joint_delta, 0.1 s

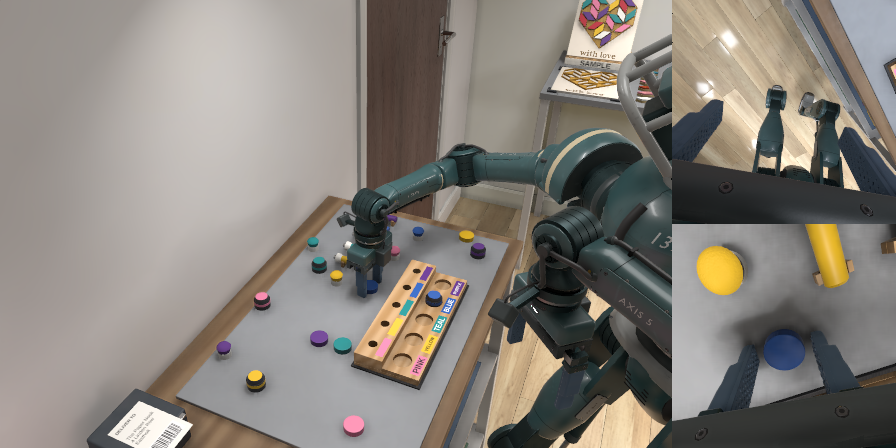R joints 40 63 -42 101 -110 95 -100, 433 -377 22, 0 0 -100, -79 -61 0, 51. L joints 117 43 -89 111 116 -101 71, 376 153 287, 0 0 -100, 0 -100 0, 110. Torso joints 385. Base. Camera 780 639 913, -22 -80 -56, -96 28 -3

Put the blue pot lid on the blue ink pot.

R500500500500500500500460 B500500500
